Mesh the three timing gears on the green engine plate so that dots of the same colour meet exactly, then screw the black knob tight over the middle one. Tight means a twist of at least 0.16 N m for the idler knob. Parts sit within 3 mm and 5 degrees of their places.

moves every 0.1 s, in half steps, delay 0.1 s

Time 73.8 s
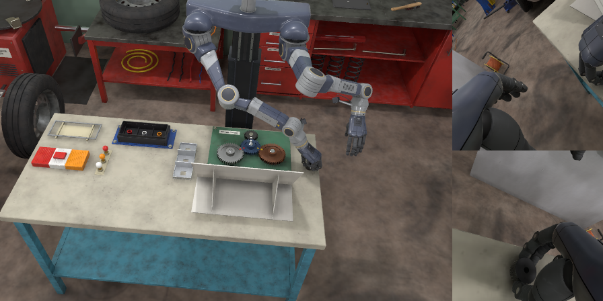C548 R608851554500600500591500458027t515525624i524568625m506567625r490540562l479539556e513785594 L646822563500600500511500599096t515512623i521394624m504394625r487393622l472396602e589740565

R499488504i498488497r500500497l501501498
R497470501
R497452501r499500497l500500498
R497436503
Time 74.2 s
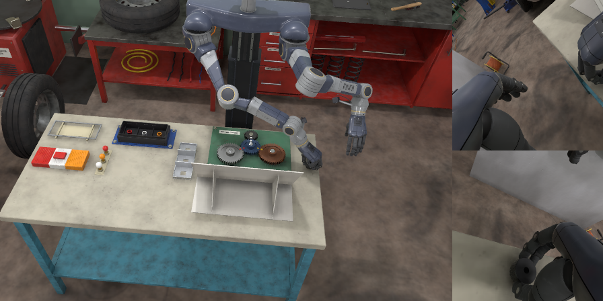C548 R608848554500600500591500458027t515525624i524568625m506567625r491540559l479540554e512785593 L646822563500600500511500599096t515512623i521394624m504394625r487393622l472396602e589740565

R497428503r500501498l500500498e488472479
R497422501
R497426503
R499438504r499501499l500501499
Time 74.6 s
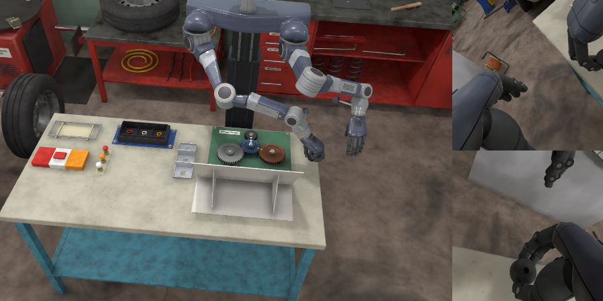C548 R608834554500600500591500458027t515525624i524568625m506567625r490541557l479540552e509780589 L646822563500600500511500599096t515512623i521394624m504394625r487393622l472396602e589740565

R499456502
R499476504
Rr500502499
R497498501
